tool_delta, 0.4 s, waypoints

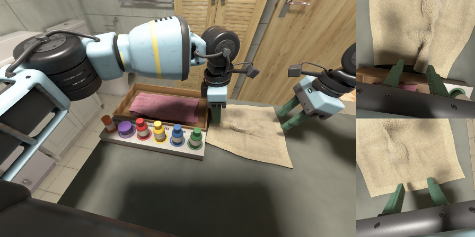R 331 315 274, -20 98 5, 24 0 97, 46. L 130 321 304, 20 98 -6, -24 -1 -97, 46. Base. Head 11 49. Camera 376, 0 75 66, 100 0 0

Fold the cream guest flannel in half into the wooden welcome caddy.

R501500500 L498509530500500500500 B500500500 E499500
